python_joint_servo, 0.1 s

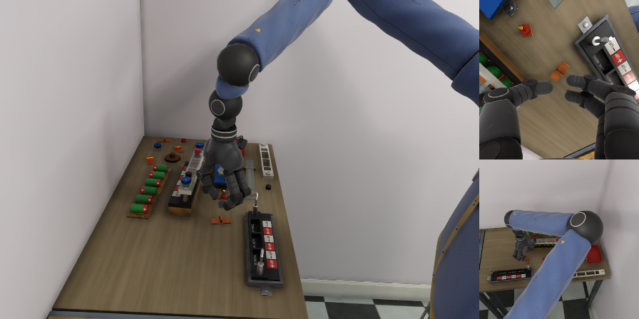R joints 117 18 -122 112 -60 15 16, 678 -12 68, 0 -1 -100, -97 25 0, 20, tips 0 -22 159, 15 21 160, -15 21 160. Torso joints 591. Base. Camera 265 726 611, 40 -80 -45, -87 -48 8
arm.servo_j([2.035, 0.309, -2.124, 1.958, -1.055, 0.263, 0.272])
arm.gripper.move(0.020)
arm.move_thumb(0.000, -0.022, 0.159)
arm.move_index(0.015, 0.021, 0.160)
arm.move_middle(-0.015, 0.021, 0.160)
torso.move(0.591)
base.move(0.000, 0.000, 0.000)

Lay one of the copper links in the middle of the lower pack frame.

arm.servo_j([2.000, 0.295, -2.145, 1.954, -1.030, 0.224, 0.280])
arm.move_index(0.015, 0.021, 0.161)
